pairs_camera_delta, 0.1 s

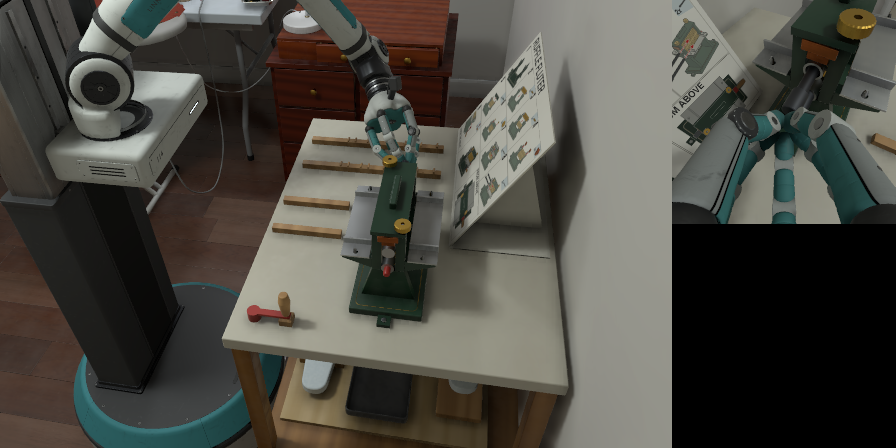R 136 -128 1192, 27 91 -32, -64 42 65, 8, tips 0 -12 147, 10 -2 147, 8 11 148, -6 9 147, -11 -4 148. Base. Camera 835, -5 -74 -67

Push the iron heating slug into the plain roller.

position x=-4 y=+12 z=-15 rotation rx=-0.1 ry=+0.0 rz=+0.0 grip=-8 thumb thumb_x=+0 thumb_y=+2 thumb_z=-1 index index_x=+0 index_y=-1 index_z=+0 middle middle_x=-1 middle_y=-2 middle_z=-1 ring ring_x=+1 ring_y=-1 ring_z=-1 little little_x=+2 little_y=+1 little_z=-1 | base forward=+0 left=+0 turn_left=+0.0
